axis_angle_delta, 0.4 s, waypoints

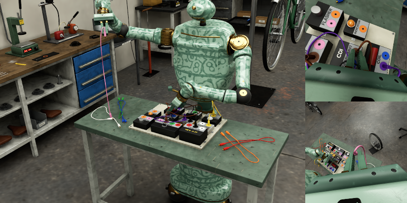R 461 -412 1387, 59 49 -64, 64 -76 1, 11. L 363 -60 927, 8 -61 -79, -99 -12 -1, 10. Base. Camera 1938 889 1877, -75 -51 -43, -54 84 -5

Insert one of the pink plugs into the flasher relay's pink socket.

right position: 0.0 0.1 0.0; gripper: 0.0
left position: 0.0 -0.3 0.1; rotation: 0.97 0.24 -0.01 0.6; gripper: 0.0
base: 0.0 0.0 0.0
